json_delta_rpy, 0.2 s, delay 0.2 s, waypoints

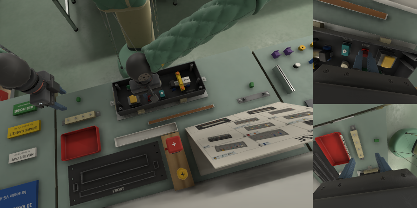R 753 -163 149, 0 0 -100, -97 -23 0, 60. L 711 160 50, 5 1 -100, 23 -97 0, 15. Camera 975 240 665, -34 -7 -94, 1 100 -8

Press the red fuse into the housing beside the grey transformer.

{"right": {"position": {"x": 0.8, "y": -0.2, "z": -0.8}, "rotation": {"roll": -0.1, "pitch": 0.0, "yaw": 0.0}}, "left": {"position": {"x": -0.6, "y": -0.4, "z": -13.6}, "grip": 0.00}}
